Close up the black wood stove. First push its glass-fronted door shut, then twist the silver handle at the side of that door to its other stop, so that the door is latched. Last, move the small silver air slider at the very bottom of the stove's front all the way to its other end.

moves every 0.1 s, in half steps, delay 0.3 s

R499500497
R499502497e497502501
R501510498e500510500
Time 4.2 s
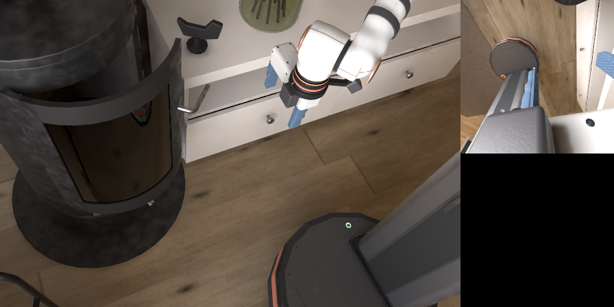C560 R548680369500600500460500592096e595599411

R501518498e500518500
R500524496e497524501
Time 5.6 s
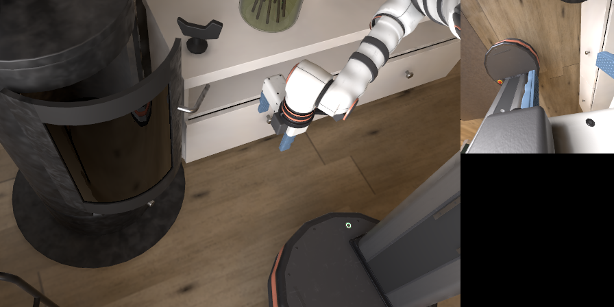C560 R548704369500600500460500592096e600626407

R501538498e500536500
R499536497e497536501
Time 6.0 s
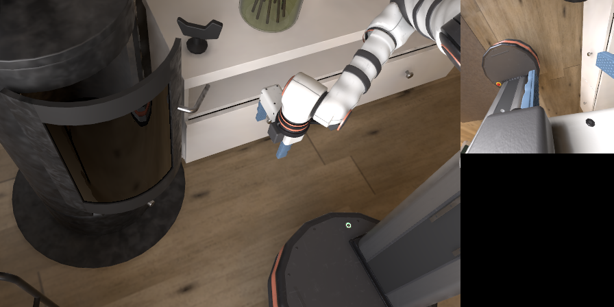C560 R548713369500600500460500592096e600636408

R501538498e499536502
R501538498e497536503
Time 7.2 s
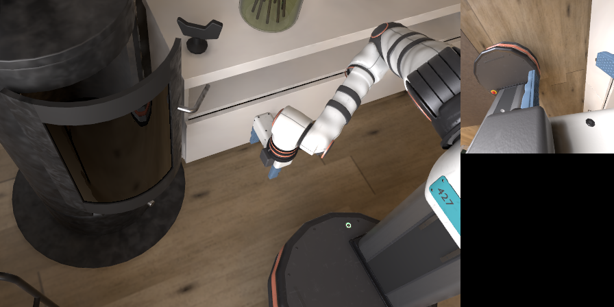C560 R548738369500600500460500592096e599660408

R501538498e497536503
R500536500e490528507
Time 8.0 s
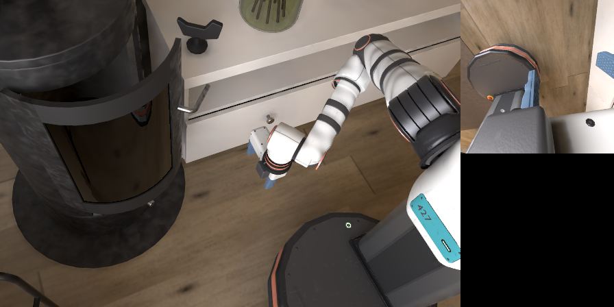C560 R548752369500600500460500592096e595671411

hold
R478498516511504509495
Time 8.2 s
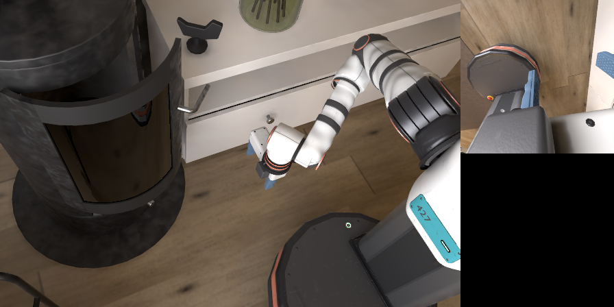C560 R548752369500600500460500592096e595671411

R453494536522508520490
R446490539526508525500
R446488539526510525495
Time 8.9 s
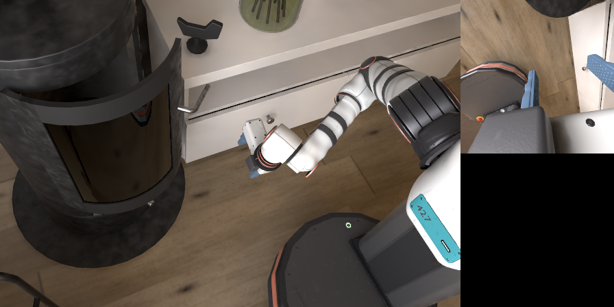C560 R536750378482596520469475592081e602686401

R458478532528514521500
R461478529528514521496
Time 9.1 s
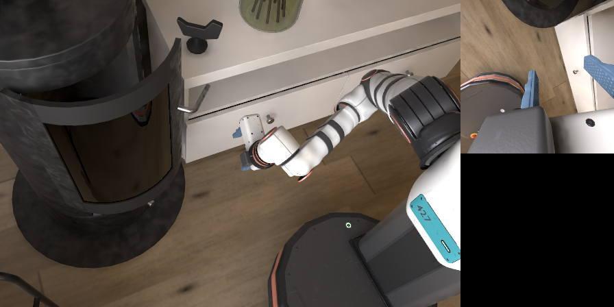C560 R530748382475592530476464590076e603691396

R464476528529514519500
R465474524530514517495
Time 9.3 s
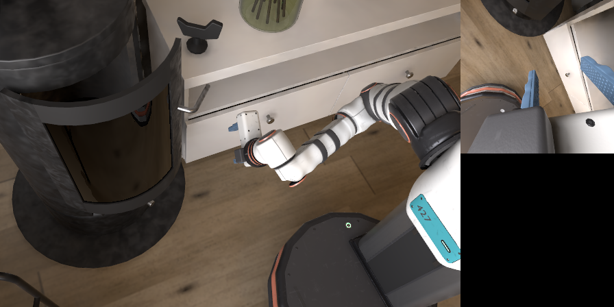C560 R525746386470586541484454587071e603695390

R467474520530514517500
R469472517532514516495
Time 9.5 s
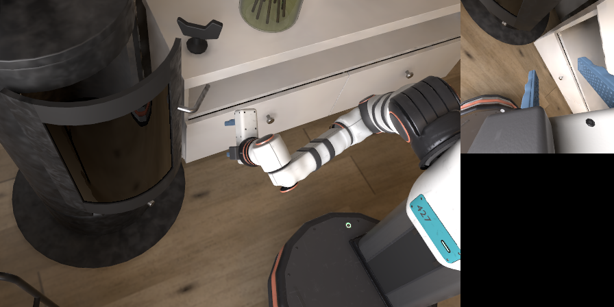C560 R521743389466579551493444583067e601699385

R470472513532512516500
R471472511531512514496
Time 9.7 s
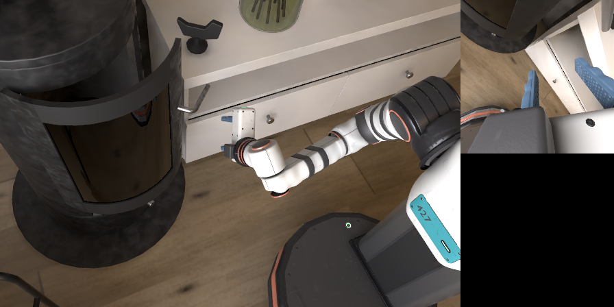C560 R518741391465573558499437578062e600700382

R472470509531512514500
R472470505531512514495
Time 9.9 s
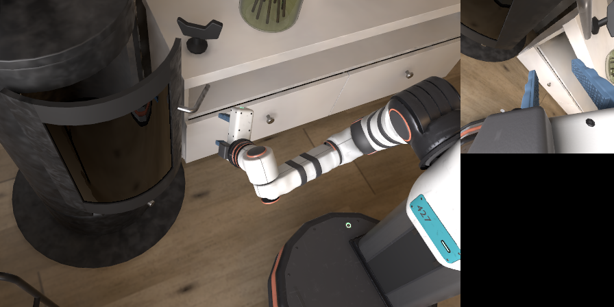C560 R514737394464561571509427567057e596704374

R474472504531510514500
R475470502531510514496
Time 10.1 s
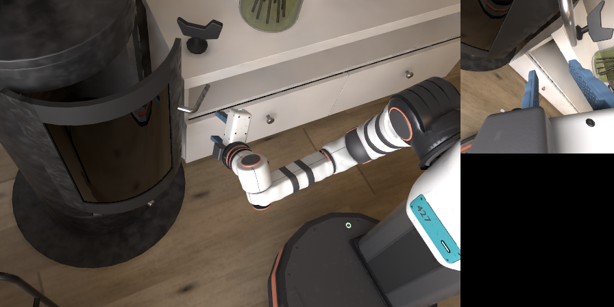C560 R512735395465553577514421560053e594705372

R478470501531508514500
R480474502529506515500
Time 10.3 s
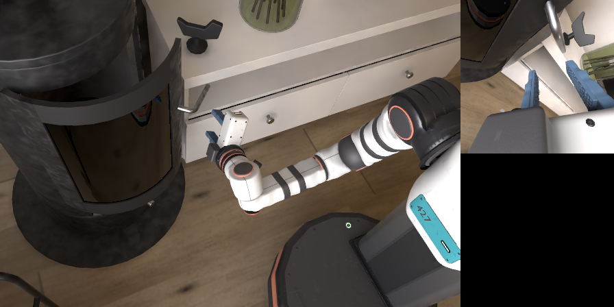C560 R508731396467538586522414547048e589706366

R488484501518504510500
hold
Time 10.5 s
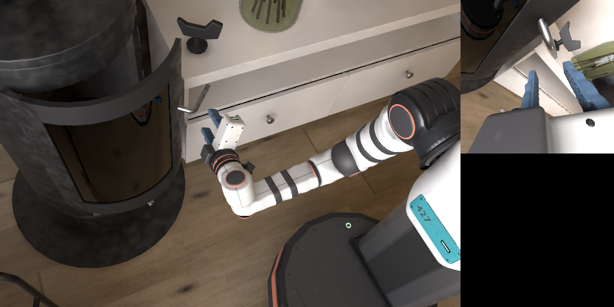C560 R506728396468529590527411538044e586706365

R500498500
hold
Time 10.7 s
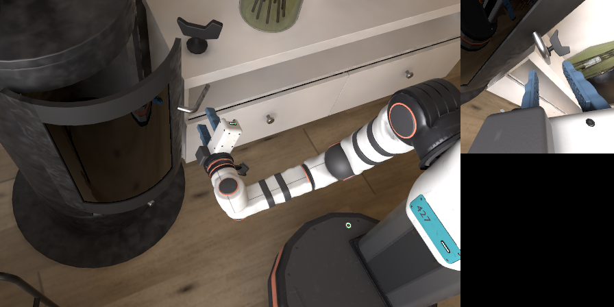C560 R503725396470515594534409525044e582706362

R499500502500500500497
R494502519
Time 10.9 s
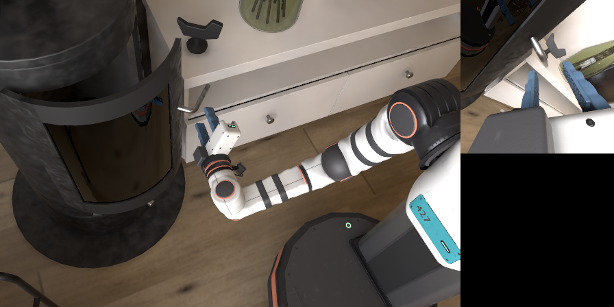C560 R503725396470514594534409524044e582706362

R489502539498500499493
R487502549
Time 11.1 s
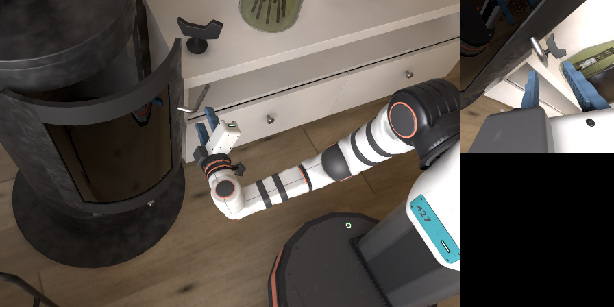C560 R503725397470514594534409524044e582706362

R486502551
R488500543
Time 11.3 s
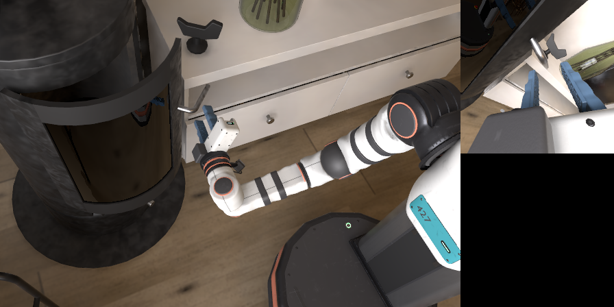C560 R501725401470514594534409525037e581705365

R491498531500500500487
R496496518
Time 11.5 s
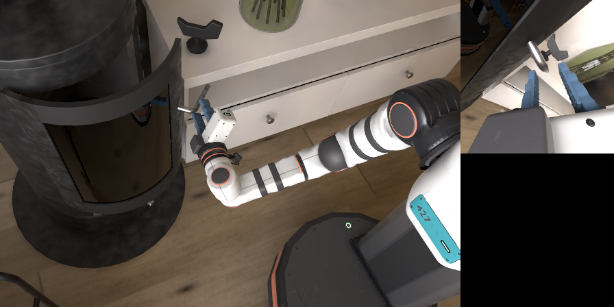C560 R500725405470514594534409525037e580704367

R501492507
hold
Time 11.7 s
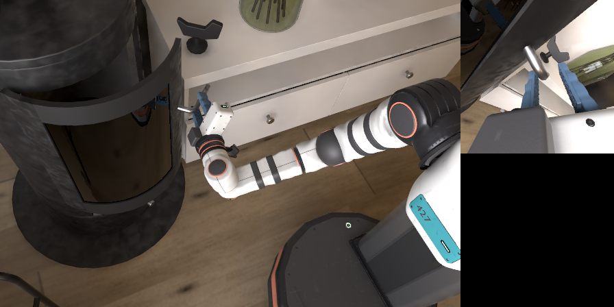C560 R499725411470515594534409525025e579703371

hold
hold
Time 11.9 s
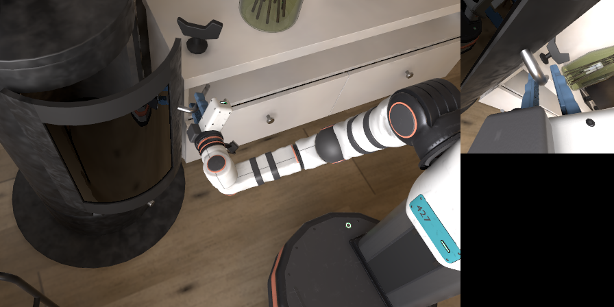C560 R498725412470515594534409525024e579702372

R503498499500500500476
hold
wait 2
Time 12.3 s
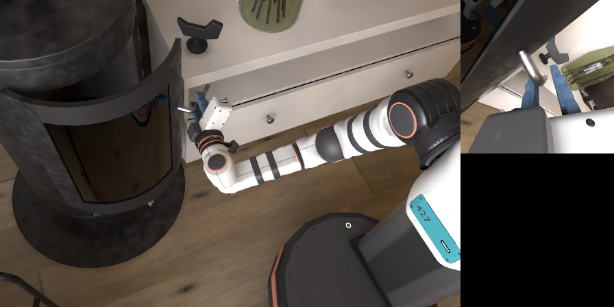C560 R499725412470515594534409525024e579702372

hold
hold
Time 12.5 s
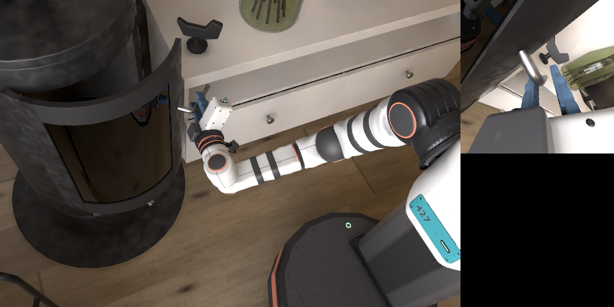C560 R499725412470515594534409525014e579702372

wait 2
R492500518499494502500
R481500538499486502500
R471500555500482500500
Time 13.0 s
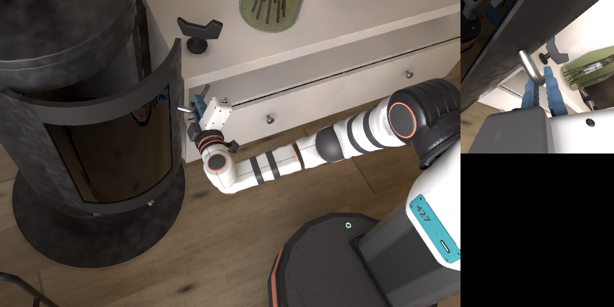C560 R499725412470515594534409525013e579702372

R464500563500478500500
R458500567500476500500
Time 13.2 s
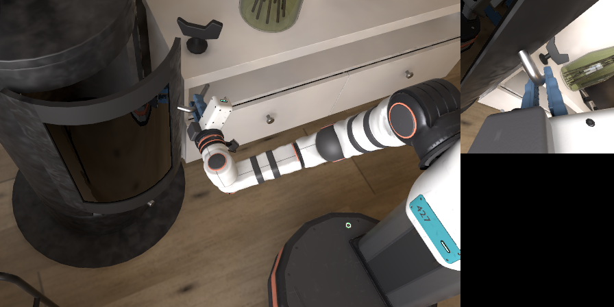C560 R497725415467515593533409526013e579701376

R454498565500476500500
R450498563500476500500
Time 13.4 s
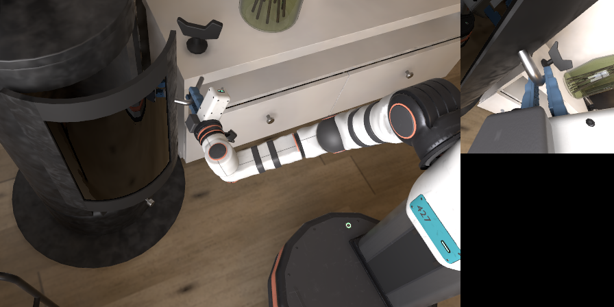C560 R493725421459515590531409529013e579698382

R449498561500478500500
R451498553500480500500
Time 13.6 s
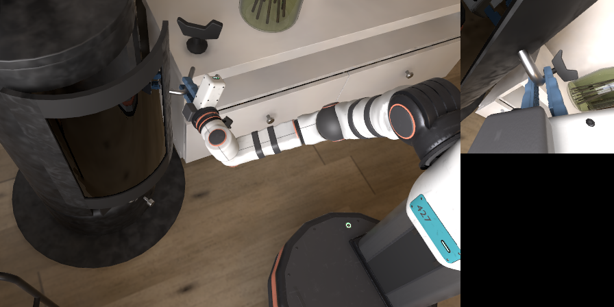C560 R488725429451515586528410532013e578695387

R457498544501484498500
R467498531501488498500
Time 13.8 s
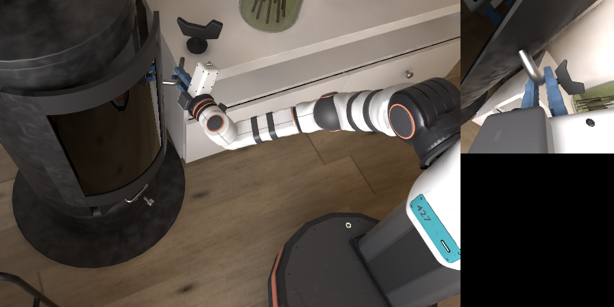C560 R484725435444515582526410534013e576694388

R478500521500492500500
R490500509
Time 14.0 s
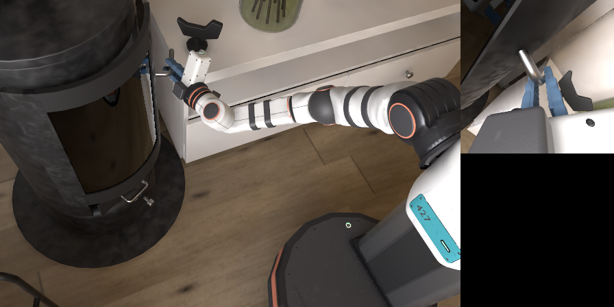C560 R476725442436514575522410536013e570690390

hold
hold
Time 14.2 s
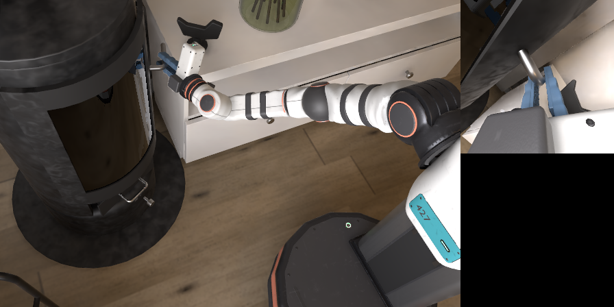C560 R473725446432514572520409537014e567688390

R497504501485502495500
R499510497470502493500
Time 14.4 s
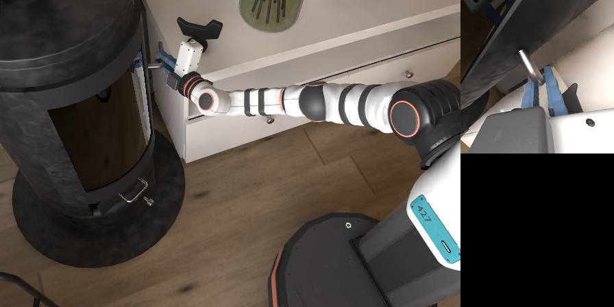C560 R473725446432514572520409537014e567688389

R500512496465502496500
R501510494463502495500
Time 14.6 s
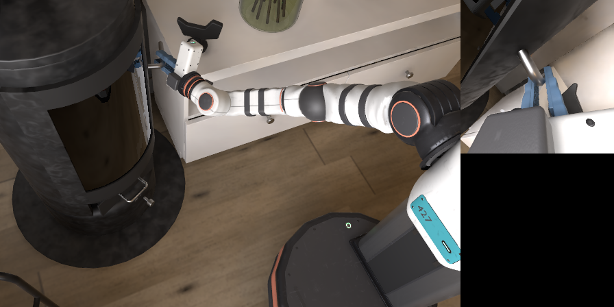C560 R473725446432515571520410538013e568688390

R501510494463500495500
R500510491463500495500
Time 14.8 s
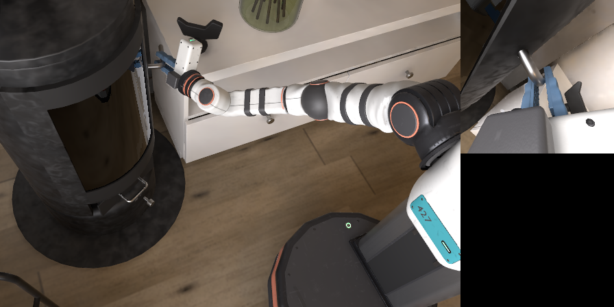C560 R473726445433526569518415549013e570688392

R500508491463500495500
R500508489462500497500
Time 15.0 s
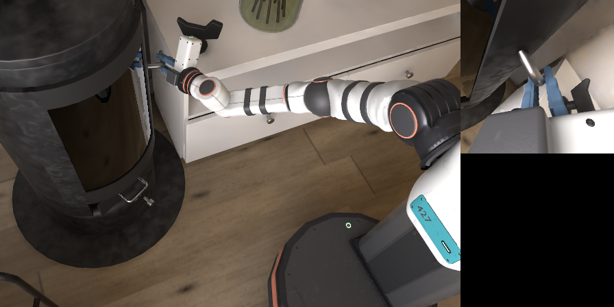C560 R473727444433534566517420557013e571687393

R500508489462500497500
R500506489462500497500
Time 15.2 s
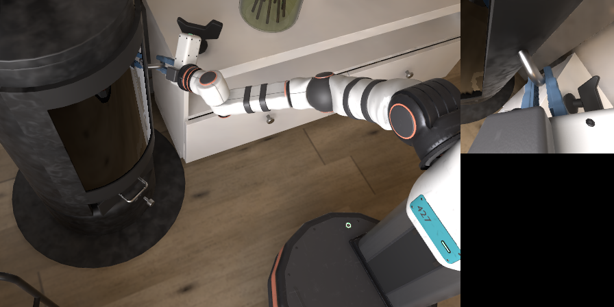C560 R473729443435546560514430570013e572685396

R501506487460500496500
R501504487461500494500
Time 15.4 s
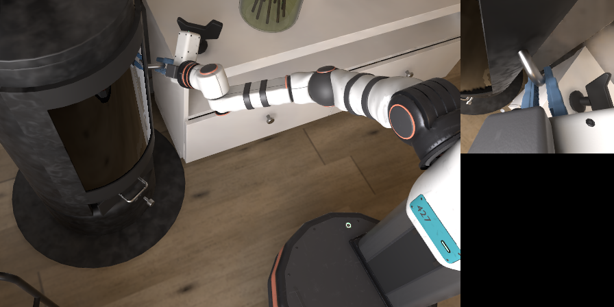C560 R473730442436555553513439578013e572682399

R501504487463500495500
R501502487463502495500
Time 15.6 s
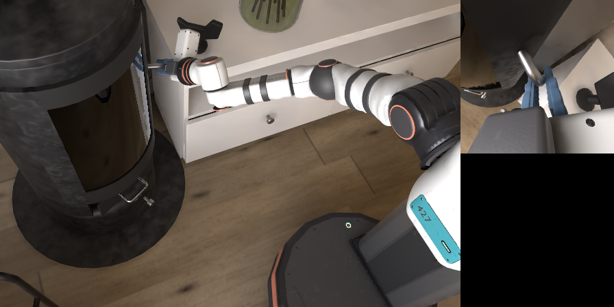C560 R473730441437561548512447584013e572680400

R501502487461502494500
R501500487463502495500
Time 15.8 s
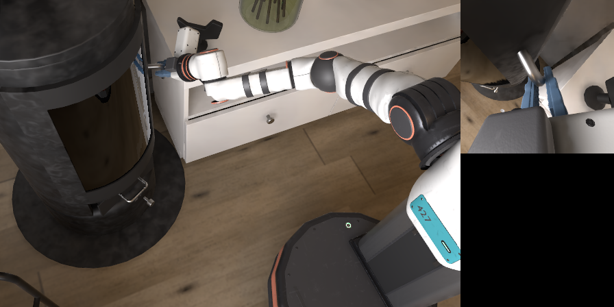C560 R474731439438570536511462592013e571675403

R501498487465502496500
R502498490467502494500
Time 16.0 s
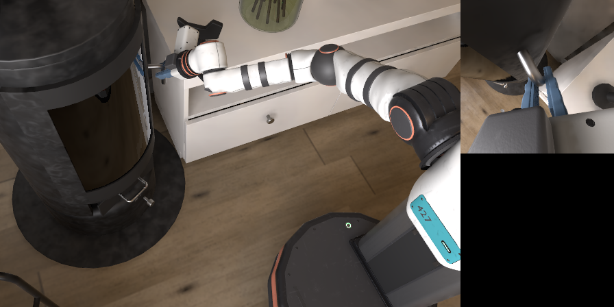C560 R474732437440575527510474596013e570672405

R501498492472502494500
R501496492476502496500
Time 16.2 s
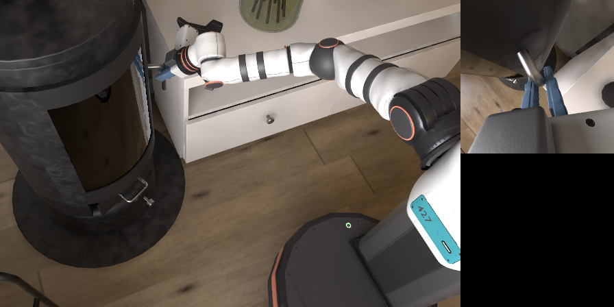C560 R474732435441579517510486599013e569669406

R500496496484502497500
hold
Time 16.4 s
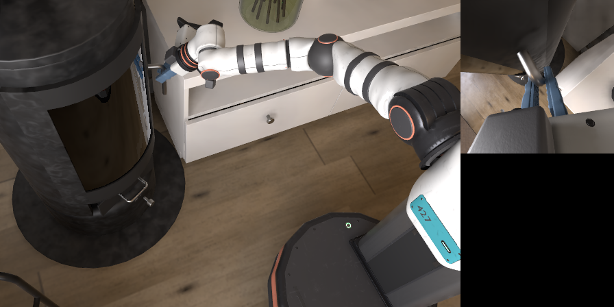C560 R474732434442581510509495599013e568669405

hold
R501498498492502499526
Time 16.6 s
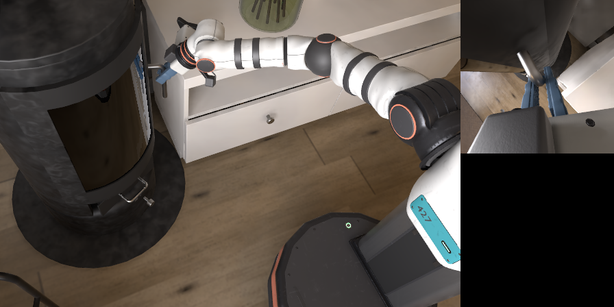C560 R474732433443582504509502600014e566668405

hold
hold
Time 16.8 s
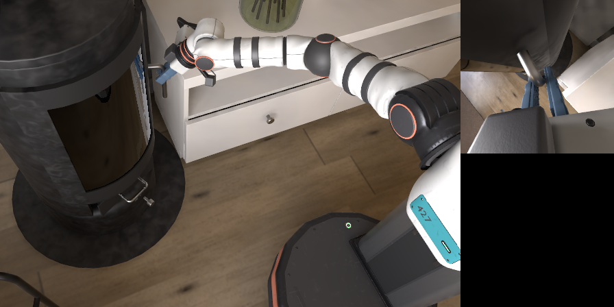C560 R474732433443582503509502600014e566668405

hold
hold
hold
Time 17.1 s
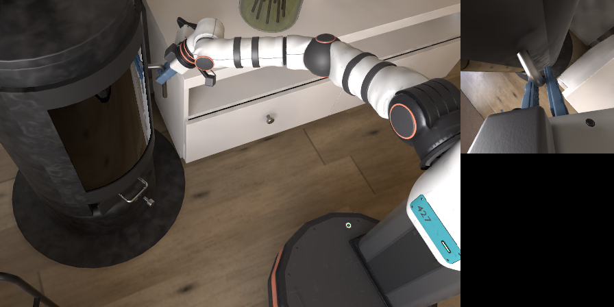C560 R474732433443582503509503600025e566668405

R503496499496504498500
R510492493492512492500
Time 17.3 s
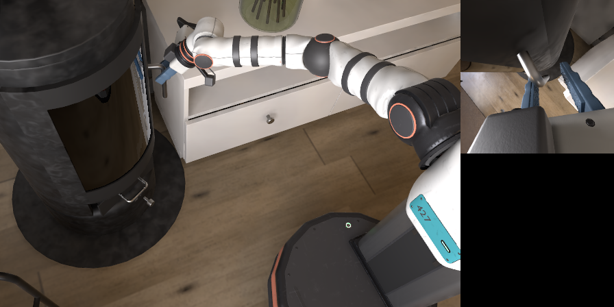C560 R474732433444583502510504599040e566668405

R518488484491522485500
R522490470490528483500
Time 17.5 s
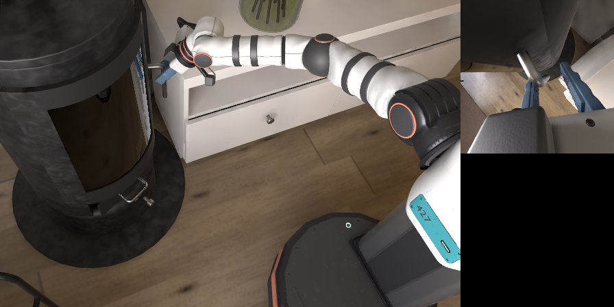C560 R474732433444583501510505599040e566668404

R521500461490530487503
R517512451492532494500
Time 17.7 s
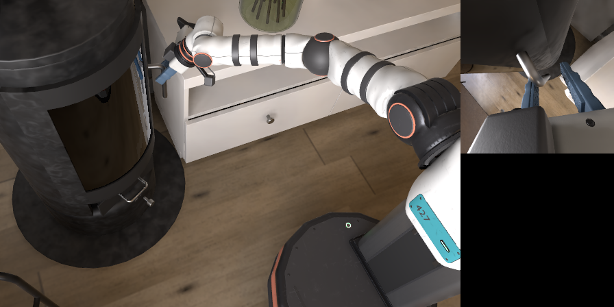C560 R475731433447585502517508598040e567666406

R511522439491532500500
R502528431491528511500
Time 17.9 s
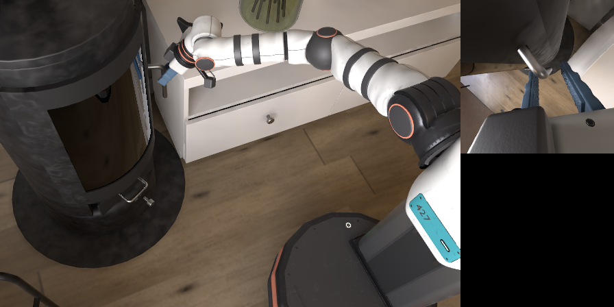C560 R477730429453588505528510595040e568664408

R493530427489522519500
R486524426485518524500
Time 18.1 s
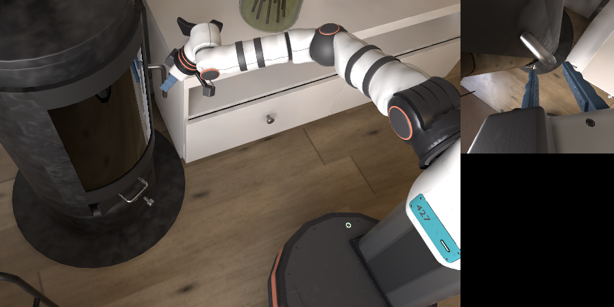C560 R479732424455589508540512591043e570665408

R481516428483516528500
R478512429485514530503
